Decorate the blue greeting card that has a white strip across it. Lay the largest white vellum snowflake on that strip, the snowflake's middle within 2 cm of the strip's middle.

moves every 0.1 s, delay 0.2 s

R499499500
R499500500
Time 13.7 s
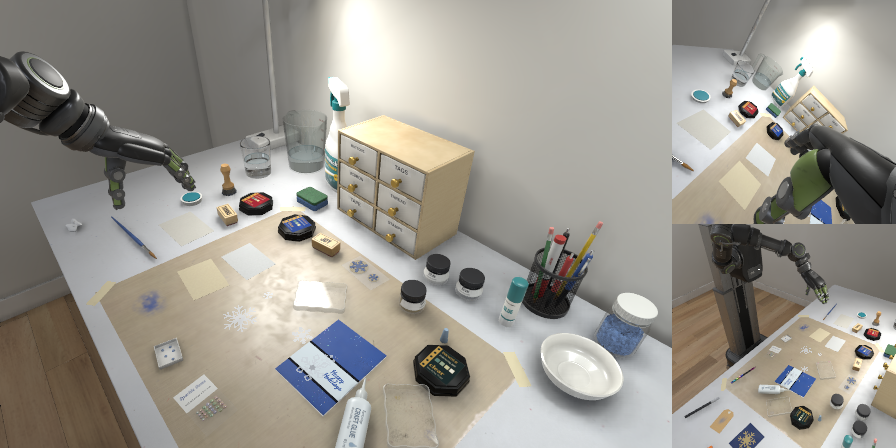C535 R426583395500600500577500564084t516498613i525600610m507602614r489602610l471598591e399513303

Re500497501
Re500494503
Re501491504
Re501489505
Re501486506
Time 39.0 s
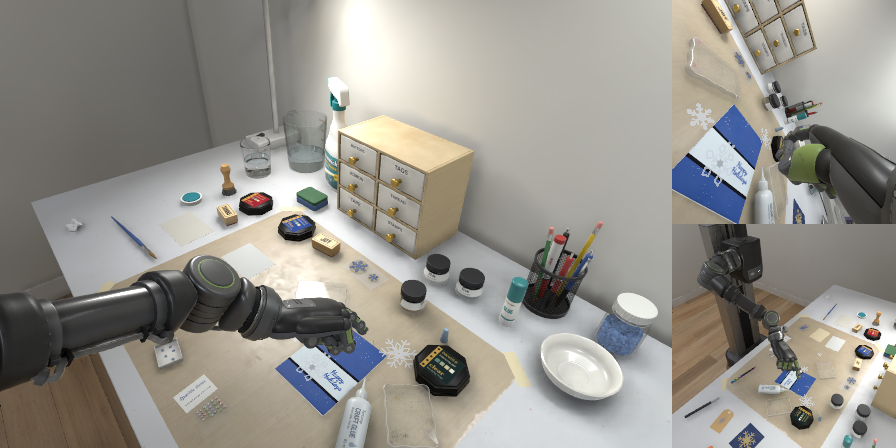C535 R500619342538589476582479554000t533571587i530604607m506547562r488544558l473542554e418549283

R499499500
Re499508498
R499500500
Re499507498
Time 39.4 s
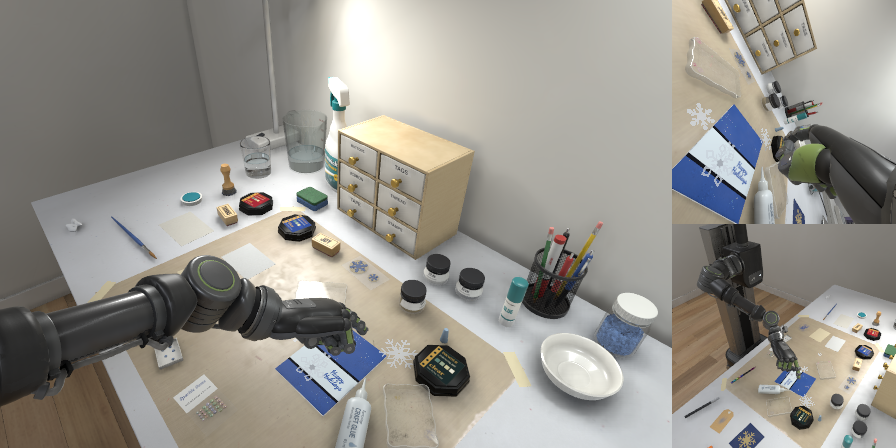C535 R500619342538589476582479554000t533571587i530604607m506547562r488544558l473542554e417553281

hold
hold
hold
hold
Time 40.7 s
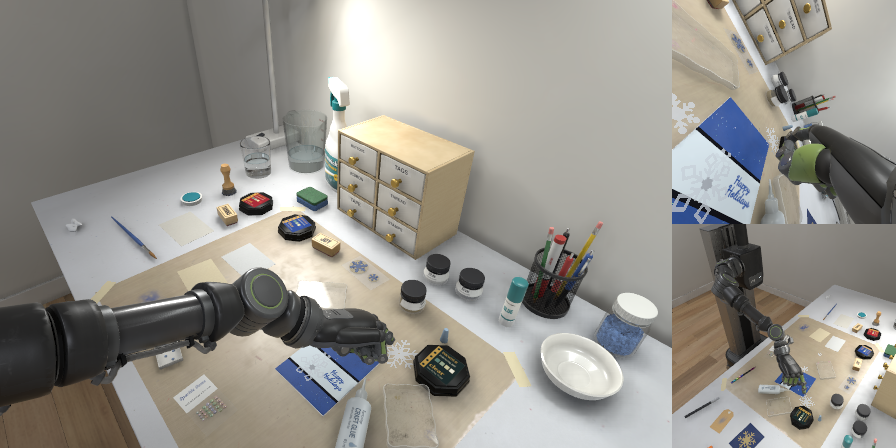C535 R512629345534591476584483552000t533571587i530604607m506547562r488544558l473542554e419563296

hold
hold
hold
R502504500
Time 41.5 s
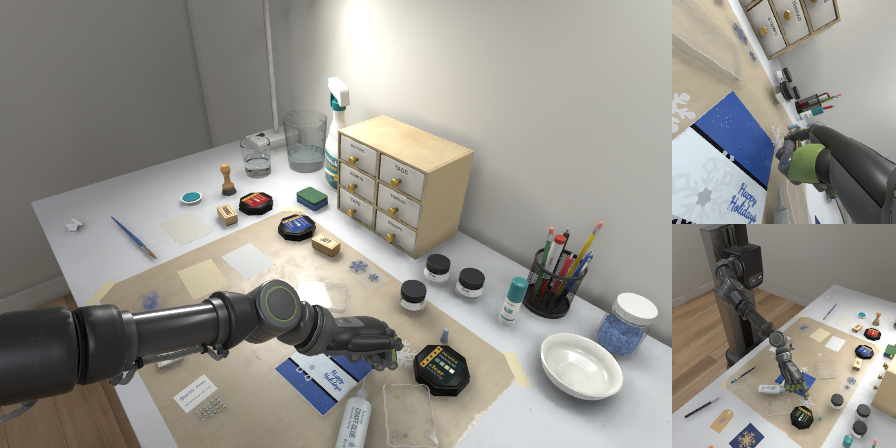C535 R515633346534591476583483552000t533571587i530604607m506547562r488544558l473542554e419568301

R499500500
hold
hold
hold
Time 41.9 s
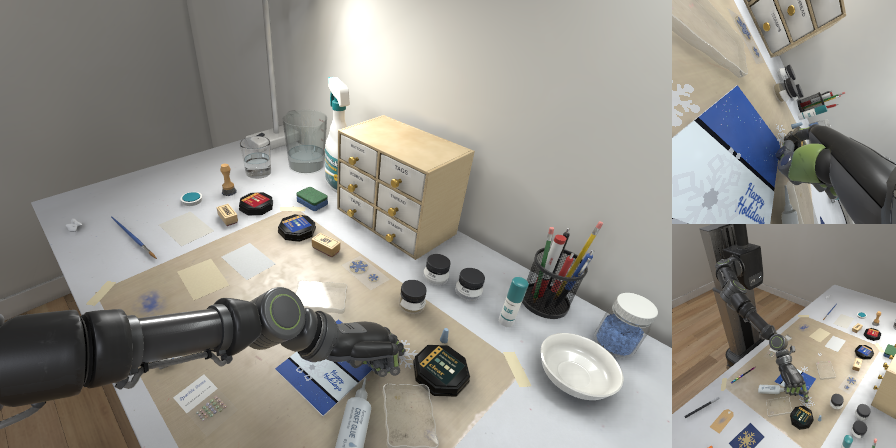C535 R516636346534591476583482552000t533571587i530604607m506547562r488544558l473542554e419570302

hold
R498500500
R497500500
R496500500
R494499499
R492499499
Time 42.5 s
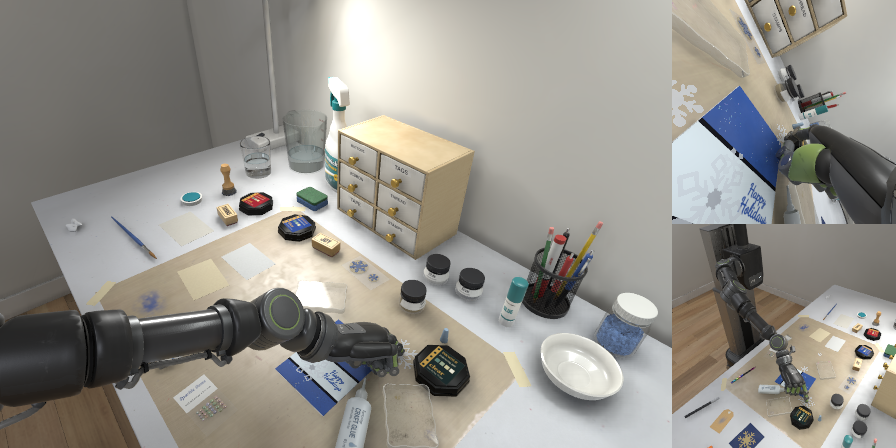C535 R516636346534591476583482552000t533571587i530604607m506547562r488544558l473542554e419570302

R491499500
R492498500
R494499500
hold
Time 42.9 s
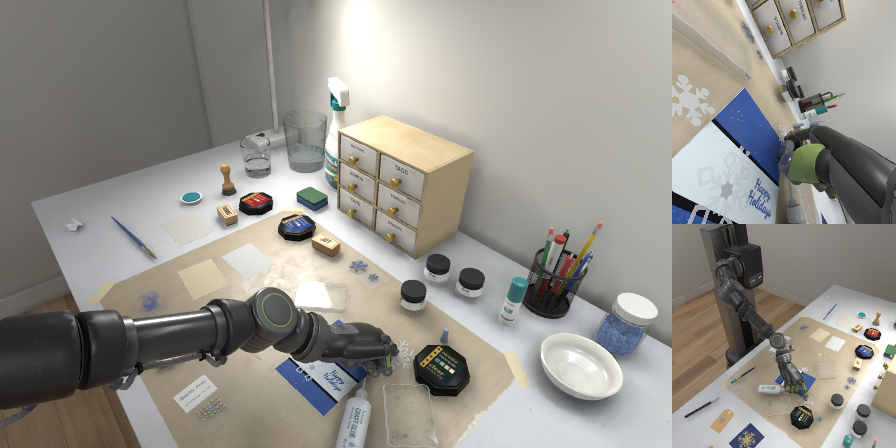C535 R513636346534591476583482552000t533571587i530604607m506547562r488544558l473542554e419568300

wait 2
R499497500
R500496500
R503496500
R505498501
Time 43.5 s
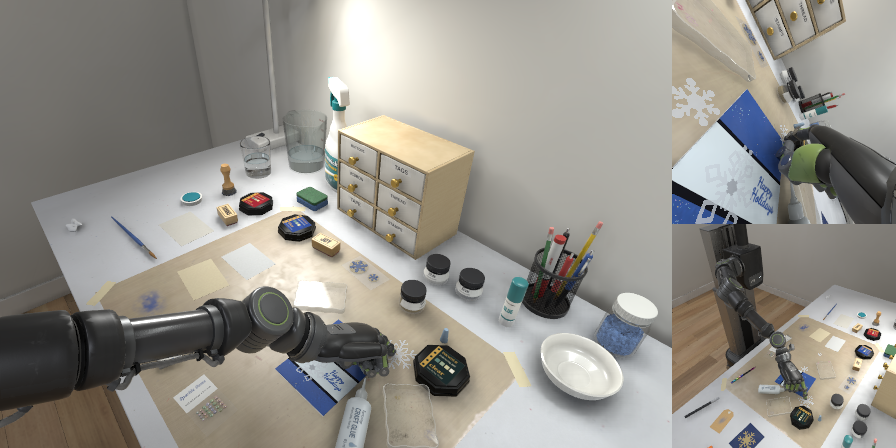C535 R512636346534591476583482552000t533571587i530605607m506547562r488544558l473542554e419567299

R506500501
R504500501
R502501500
R500502500
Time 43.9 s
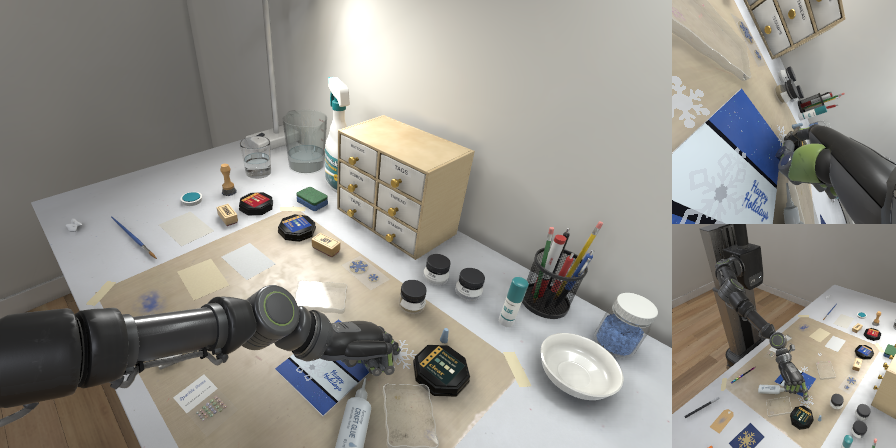C535 R514635346534591476583483552000t533571587i530604607m506547562r488544558l473542554e419568300

hold
hold
hold
hold
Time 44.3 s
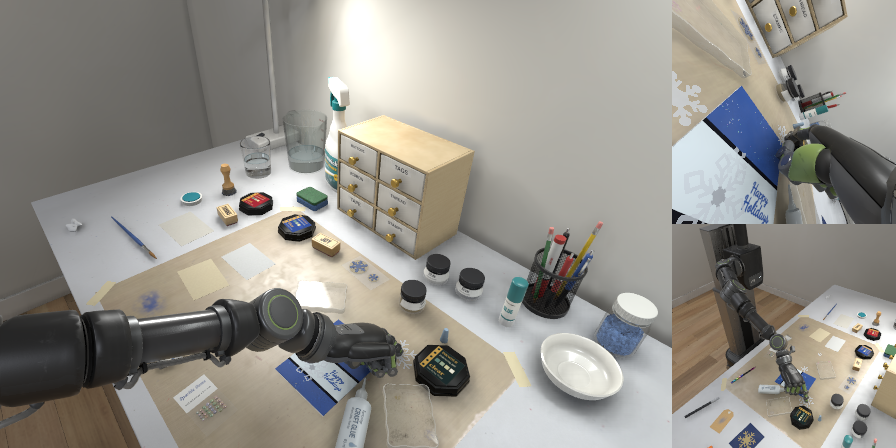C535 R515636346534591476583482552000t533571587i530605607m506547562r488544558l473542554e419570302

R499499499
R498499497
R498499496
R498499496i501499500
R497499498i501499500
R495499499
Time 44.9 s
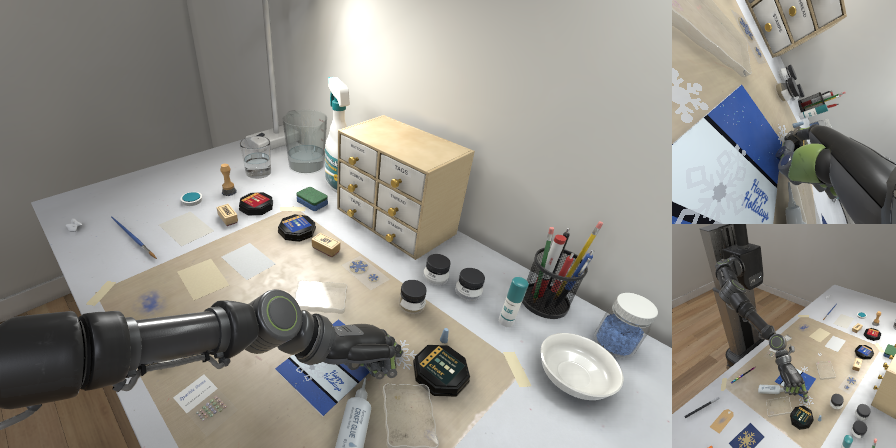C535 R515636345534591476583482552000t533571587i530605607m506547562r488544558l473542554e419569301

R493499500
R492499500i500498500
R491499500
R491499500
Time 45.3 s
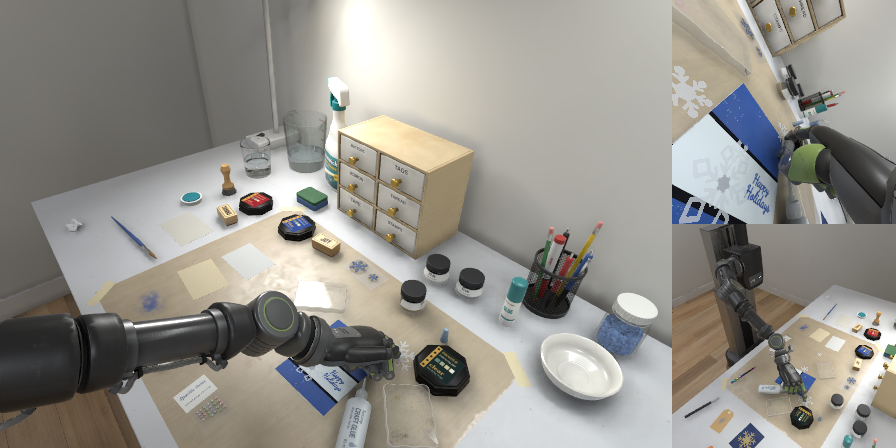C535 R514636345534591476583482552000t533571587i531605607m506547562r488544558l473542554e419568299

Ri500498501
hold
hold
hold
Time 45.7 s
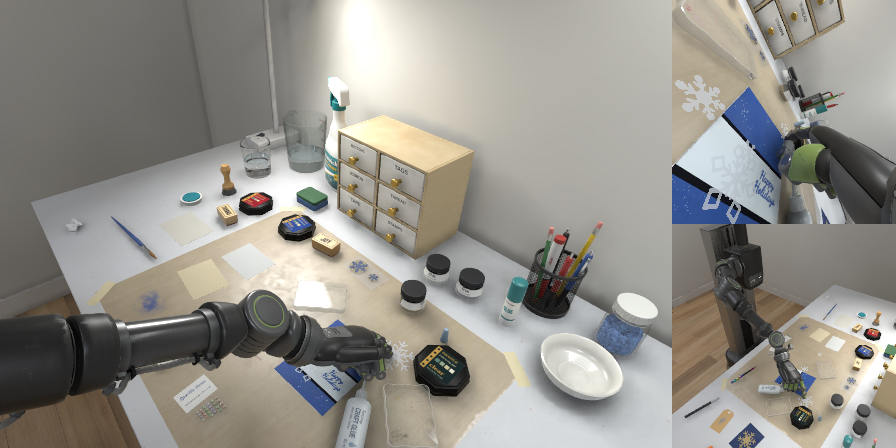C535 R511636345534591476583482552000t533571587i530604606m506547562r488544558l473542554e419565297

hold
Ri501498501
hold
hold
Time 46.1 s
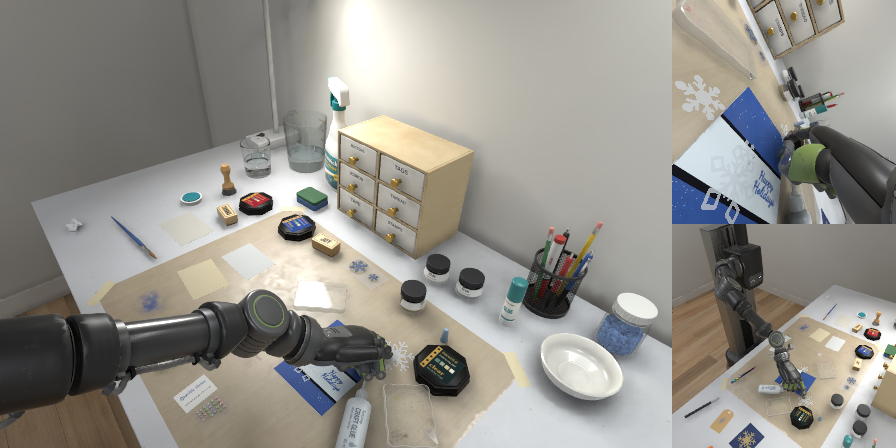C535 R511636345534591476583482552000t533571587i530604607m506547562r488544558l473542554e419565297

hold
hold
R502493501500500501500
R506486502499501503500i500499501
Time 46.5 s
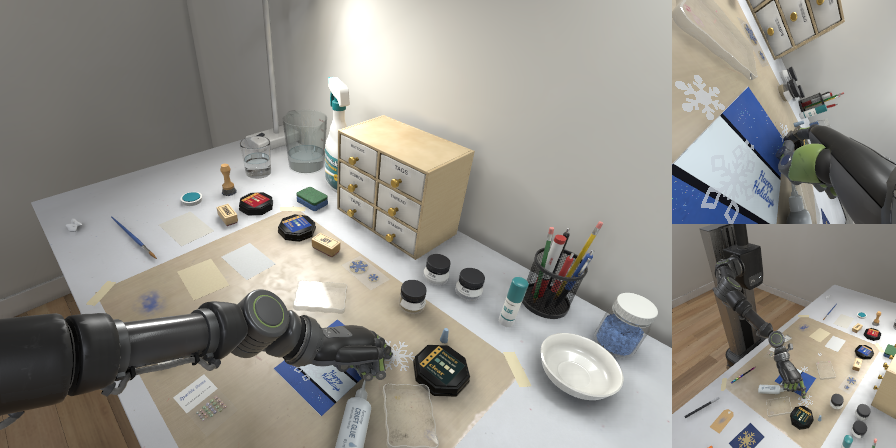C535 R511636345534591476583482552000t533571587i530604607m506547562r488544558l473542554e419565297

R511482504499502505500
R512484505500502506500i500501500
R508490503i500501499
R503496501500500502500
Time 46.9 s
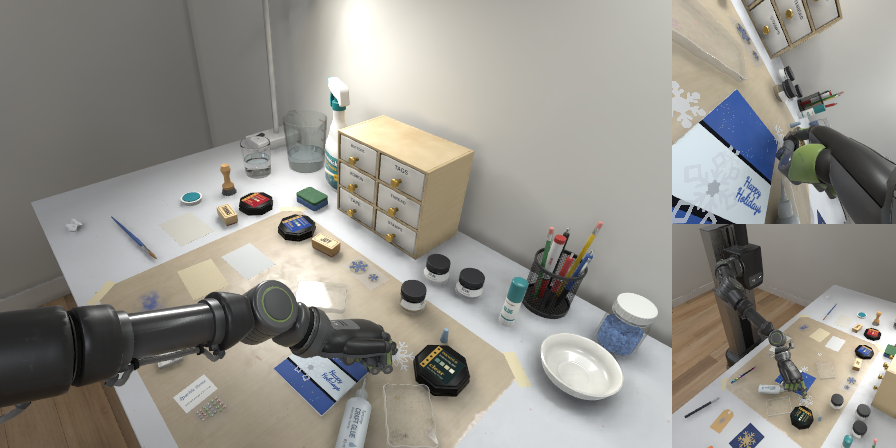C535 R514632345531592475585486551000t533571587i531603608m506547562r488544558l473542554e419566300

hold
hold
hold
R496502500
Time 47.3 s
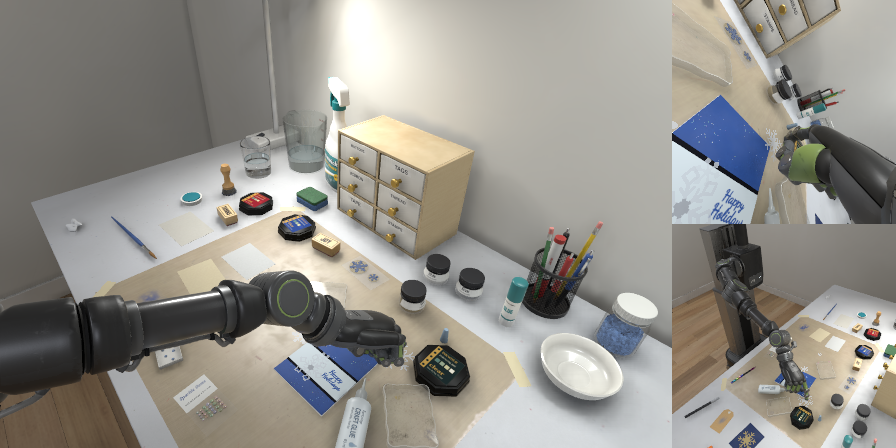C535 R516630346526593475586489550000t533571587i531604607m506547562r488544558l473542554e419569304

R494506500
R493508499
R495508500
R496506500
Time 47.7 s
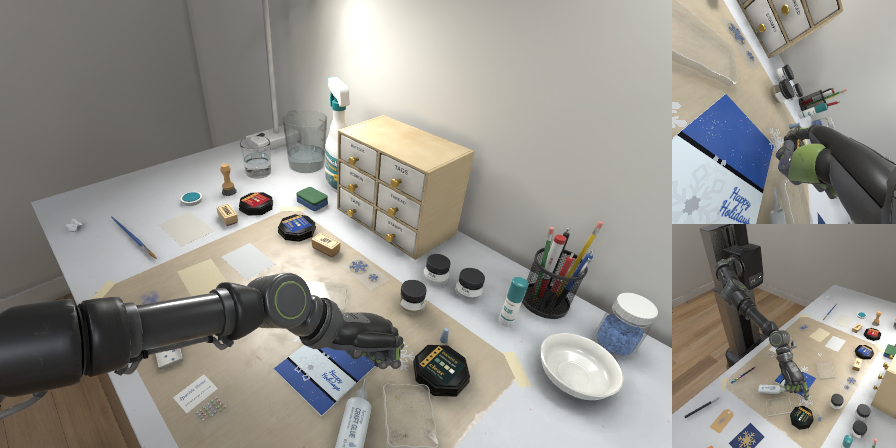C535 R515632346527593475586489550000t533571587i531604607m506547562r488544558l473542554e419569303

R498505500
hold
R499500500
R498499499
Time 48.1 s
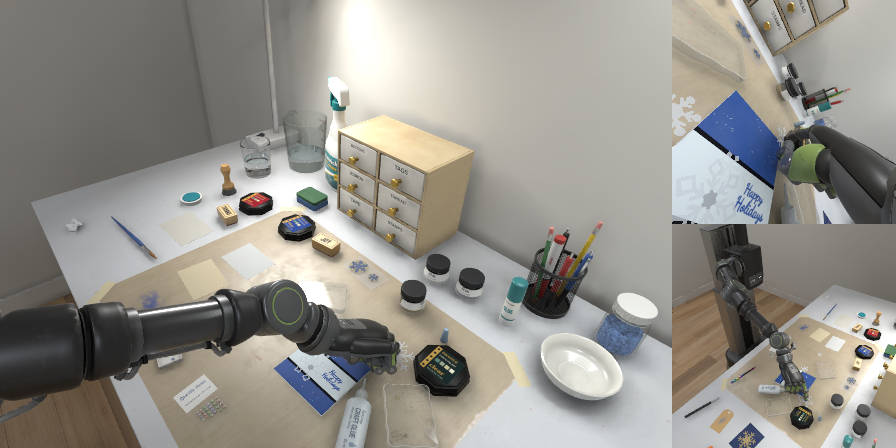C535 R514635346526593475586489550000t533571587i531604607m506547562r488544558l473542554e419569302

R498499498
R499499497
R499499497
R498499498
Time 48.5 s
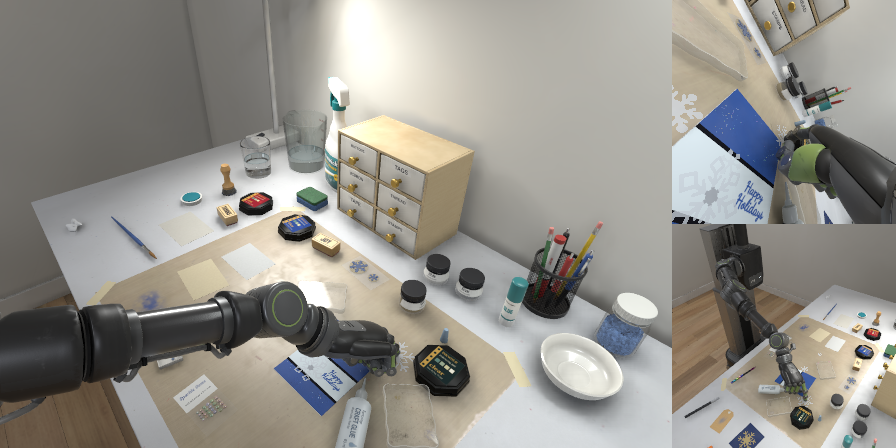C535 R514635345527593475586489550000t533571587i531604607m506547562r488544558l473542554e419569302

R497498499
R495498500
R493499500
R492499501
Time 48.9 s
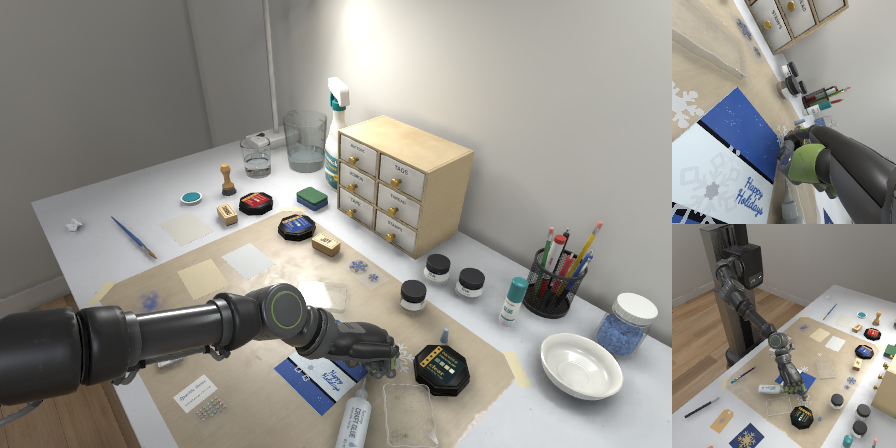C535 R513635345526593475586489550000t533571587i531604607m506547562r488544558l473542554e419569301

R493499501
R495498500
hold
hold
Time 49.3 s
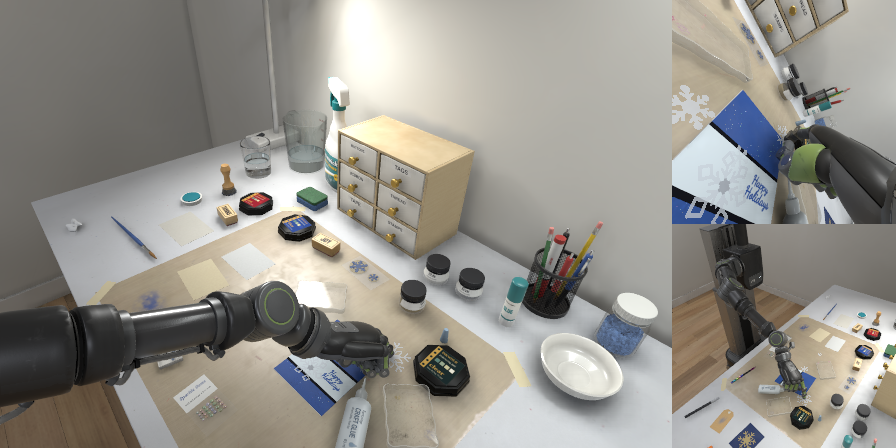C535 R511635345527593475586489550000t533571587i531604607m506547562r488544558l473542554e419566299

hold
R497499501
R496499501
R493498500
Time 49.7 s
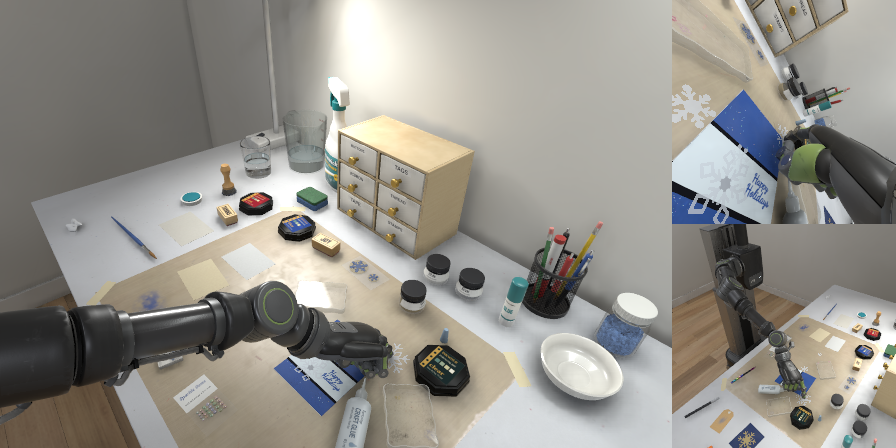C535 R511635345526593475586489550000t533571587i531604607m506547562r488544558l473542554e419566299

R491498499
R490498499
R490499499
R490499500
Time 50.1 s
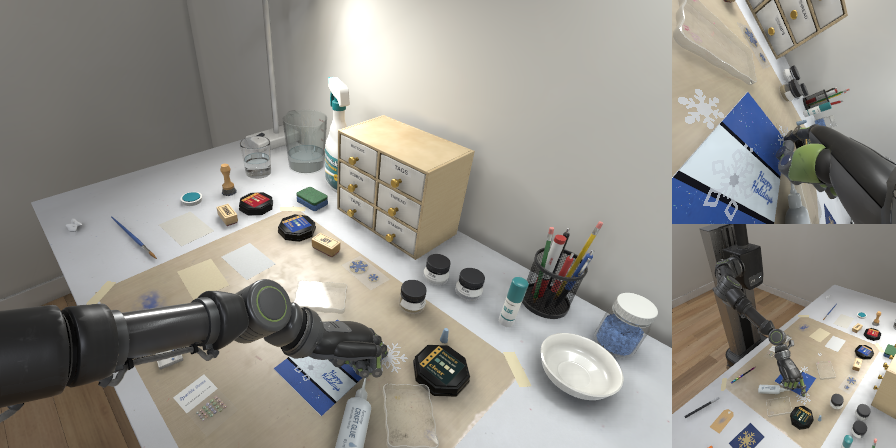C535 R508635345527593475586489550000t533571587i531604607m506547562r488544558l473542554e419564297

R491499500
R494499500
hold
hold
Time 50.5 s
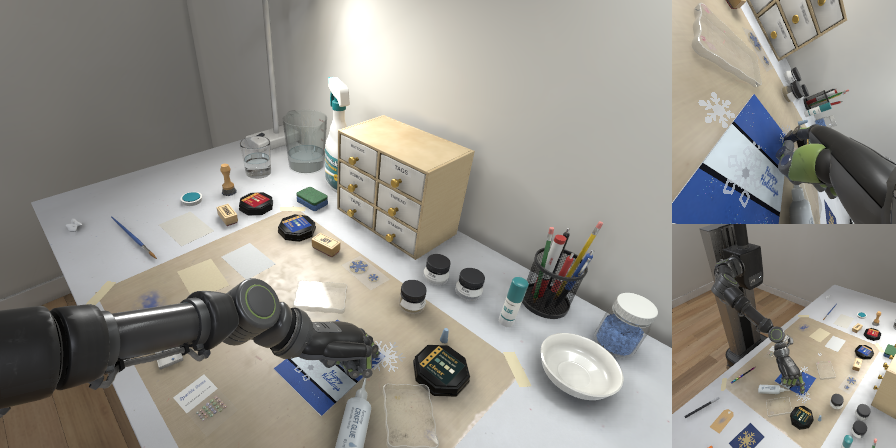C535 R505635345527593475586489550000t533571587i531604607m506547562r488544558l473542554e419562295

R499498500
hold
R499496500
R500495500
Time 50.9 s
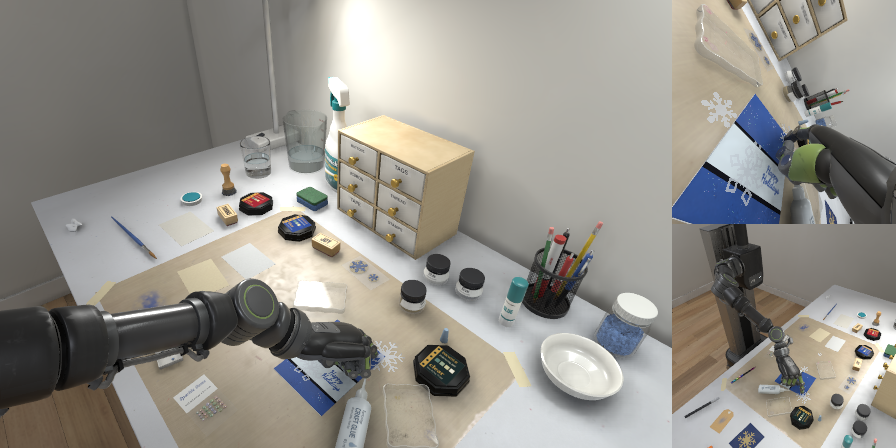C535 R505635345527593475586489550000t533571587i531604607m506547562r488544558l473542554e419562294

R505495501
R511496501
R515499501
R515501501
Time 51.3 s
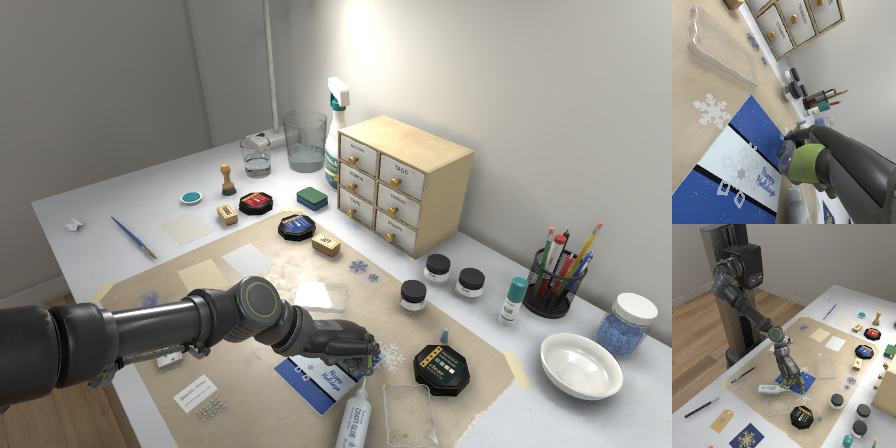C535 R507634345526593475586489550000t533571587i531604607m506547562r488544558l473542554e419561294

R509503501
R502503501
hold
R496500500
